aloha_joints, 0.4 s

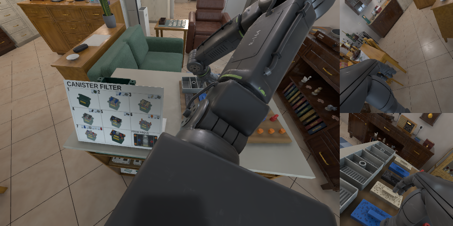R joints 24 126 -71 117 78 -71 165, 141 -627 969, 9 -19 -98, -90 -44 0, 56, tips 13 4 105, 20 71 106, 5 74 105, -8 34 55, -18 33 50. L joints -20 136 38 104 109 -59 44, 515 243 1244, 0 0 -100, -100 0 0, 81, tips 13 10 103, 18 -89 104, 3 -90 105, -11 -90 102, -24 -88 86. Torso joints 740. Base. Head -63 52. Camera 86 -68 1404, 28 -55 -78, -89 -45 0
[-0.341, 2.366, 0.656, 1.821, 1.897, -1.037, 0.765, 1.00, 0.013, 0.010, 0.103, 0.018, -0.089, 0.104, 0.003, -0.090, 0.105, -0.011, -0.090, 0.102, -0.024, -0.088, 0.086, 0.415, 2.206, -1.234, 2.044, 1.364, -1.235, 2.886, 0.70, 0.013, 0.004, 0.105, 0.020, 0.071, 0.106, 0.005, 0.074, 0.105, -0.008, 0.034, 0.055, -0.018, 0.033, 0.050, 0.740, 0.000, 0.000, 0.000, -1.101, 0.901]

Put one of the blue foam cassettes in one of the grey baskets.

[-0.340, 2.365, 0.656, 1.822, 1.898, -1.038, 0.764, 1.00, 0.013, 0.010, 0.103, 0.018, -0.089, 0.104, 0.003, -0.090, 0.105, -0.011, -0.090, 0.102, -0.024, -0.088, 0.086, 0.368, 2.086, -1.283, 1.999, 1.280, -1.180, 2.988, 0.31, 0.013, 0.022, 0.105, 0.020, 0.058, 0.106, 0.005, 0.058, 0.105, -0.009, 0.034, 0.056, -0.018, 0.033, 0.050, 0.740, 0.000, 0.000, 0.000, -1.099, 0.901]
